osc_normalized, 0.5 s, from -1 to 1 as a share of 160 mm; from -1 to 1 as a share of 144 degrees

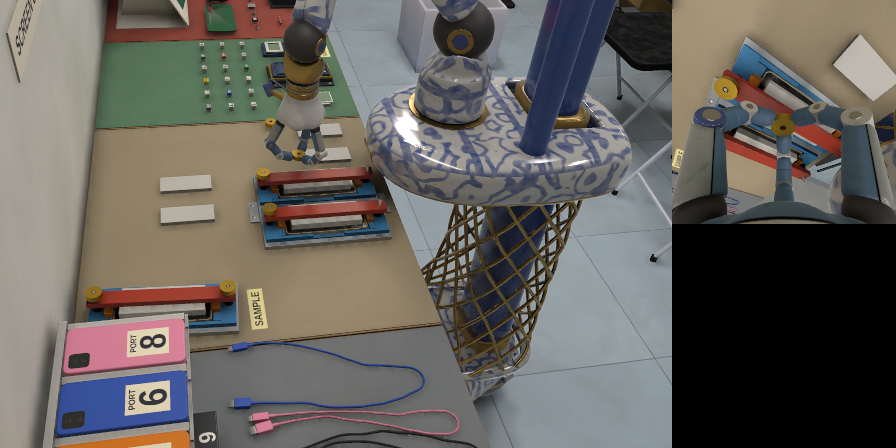R 367 39 75, 1 0 -100, -100 -10 -1, 21, tips 0 -19 132, 16 9 132, -16 9 131. Base. Camera 559 1142 892, -18 -73 -66, -98 19 7

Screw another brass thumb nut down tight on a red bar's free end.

[-0.056, 0.028, -0.039, -0.002, 0.001, 0.036, 0.92, 0.000, 0.000, 0.000, 0.000, 0.000, 0.000, -0.005, -0.010, 0.000, 0.000, 0.000, 0.000]
